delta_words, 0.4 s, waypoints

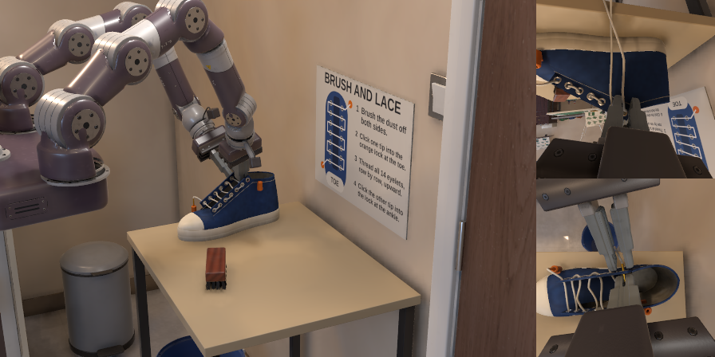R -74 651 1791, -2 88 48, 82 -26 51, 2. L -96 657 1828, 55 62 -56, 82 -27 51, 12. Base. Camera 782, 0 35 94, 100 1 0

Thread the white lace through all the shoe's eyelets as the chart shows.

R right 1 up 3 near 4 tipnear 7 tipright 4 close 2 L left 1 up 8 away 4 tipleft 1 B500500500
